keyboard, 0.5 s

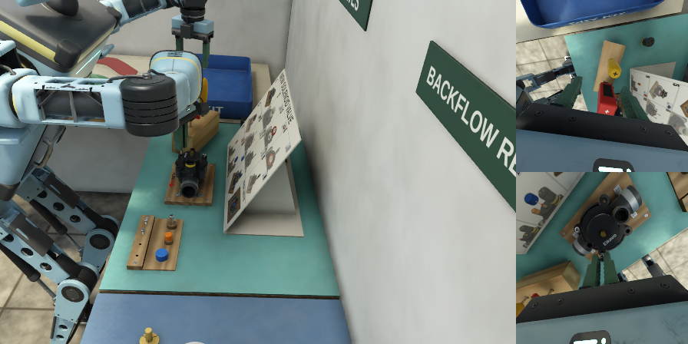R -159 596 1038, 1 100 0, -46 0 -89, 8. L -158 453 1285, 0 100 0, 94 0 -34, 69. Base. Camera 703, 4 54 84, 100 -8 0

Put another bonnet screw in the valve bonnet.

R> f5 s1 x2 L> x1
